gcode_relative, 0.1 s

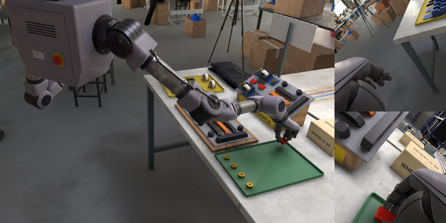R 450 -740 51, 0 0 -100, 73 -68 0, 17, tips 15 31 124, 22 63 126, 5 63 125, -11 40 61, -27 38 56. L 440 300 131, 0 0 -100, -100 0 0, 96, tips 15 12 123, 26 -105 124, 5 -106 125, -16 -106 122, -40 -102 103. Base. Camera -691 -736 773, 77 38 -50, 45 -89 2

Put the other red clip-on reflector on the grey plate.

T1 G91 G1 X6.8 Y20.4 Z8.6 A0.1 B0.1 C0.2 S2.0
T1 M100 (ring) 0.0 0.5 -1.6
T1 M100 (little) 0.0 0.5 -1.5
